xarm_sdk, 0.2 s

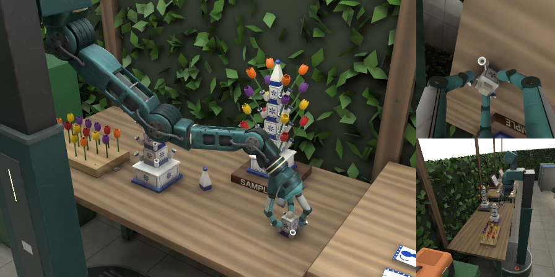R 266 -607 56, 13 -16 -98, 10 98 -15, 52, tips 0 -34 152, 30 17 152, -30 17 152. Base. Camera -704 -1071 836, 71 54 -45, 60 -80 -1
arm.set_servo_cartesian([265.6, -606.9, 55.9, -171.5, 8.4, 175.6])
arm.set_gripper_position(298)
arm.move_thumb(0.0, -33.9, 152.4)
arm.move_index(29.7, 17.1, 152.5)
arm.move_middle(-29.9, 17.3, 152.4)
base.move(0.0, 0.0, 0.0)

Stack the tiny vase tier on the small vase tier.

arm.set_gripper_position(243)
arm.move_thumb(0.0, -29.0, 152.4)
arm.move_index(25.7, 14.2, 152.5)
arm.move_middle(-25.9, 15.3, 152.3)
